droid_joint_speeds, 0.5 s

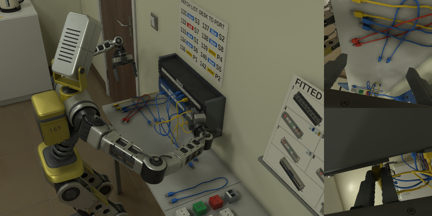R joints 67 63 -75 86 -5 51 -7, 527 -196 276, 31 95 -1, -2 0 -100, 12. L joints 51 69 -38 82 -73 98 99, 430 382 186, -1 -53 -85, 100 -2 0, 100. Torso joints 376. Base. Camera -209 -1341 1245, 37 73 -57, 89 -45 0

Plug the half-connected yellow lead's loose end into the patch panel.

[0.03, -0.08, -0.01, -0.15, -0.03, 0.18, 0.02, 1.00, 0.00, 0.00, 0.00, 0.00, 0.00, 0.00, 0.00, 0.09, 0.000, 0.000, 0.000, 0.000]
